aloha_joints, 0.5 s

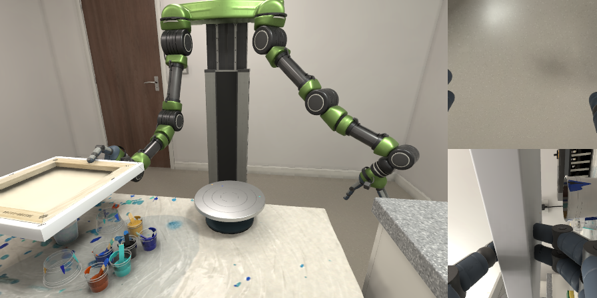R joints 10 13 61 -9 68 -167, 720 -285 909, 98 5 19, 19 0 -98, 19, tips 0 -20 146, 12 16 145, -12 16 145. L joints 49 44 27 0 -111 -1, 422 614 665, -1 -2 -100, -66 -75 2, 126, tips 0 75 145, 12 -74 147, -12 -74 147. Torso joints 544. Camera 1278 190 1182, -93 -14 -34, -15 99 -1
[0.858, 0.760, 0.466, -0.002, -1.943, -0.009, 1.00, 0.000, 0.075, 0.145, 0.012, -0.074, 0.147, -0.012, -0.074, 0.147, 0.173, 0.223, 1.070, -0.155, 1.186, -2.913, 0.15, 0.000, -0.020, 0.146, 0.012, 0.016, 0.145, -0.012, 0.016, 0.145, 0.544]

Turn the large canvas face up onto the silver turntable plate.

[0.858, 0.759, 0.468, -0.002, -1.944, -0.010, 1.00, 0.000, 0.075, 0.145, 0.012, -0.074, 0.147, -0.012, -0.074, 0.147, 0.183, 0.218, 1.079, -0.188, 1.264, -2.861, 0.03, 0.000, 0.008, 0.132, 0.012, -0.002, 0.138, -0.012, -0.002, 0.138, 0.544]
